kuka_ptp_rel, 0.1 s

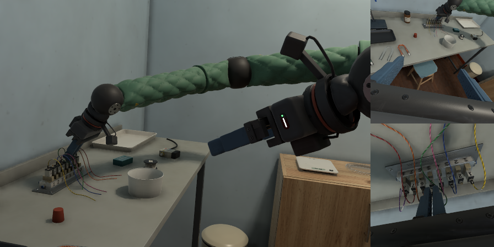R joints 82 17 -95 65 -126 62 -116, 1066 -27 76, 55 -6 -83, 9 100 -1, 5. L joints -5 48 22 137 -102 68 -6, 591 381 263, 67 -57 -48, -62 -78 8, 110. Torso joints 767. Camera 618 873 366, 12 -98 -18, -99 -14 7

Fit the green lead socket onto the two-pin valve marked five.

R: PTP_REL {A1 -0.07, A2 -0.04, A3 -0.03, A4 -0.08, A5 -0.05, A6 -0.08, A7 0.02}
R: GRIP(0.0)
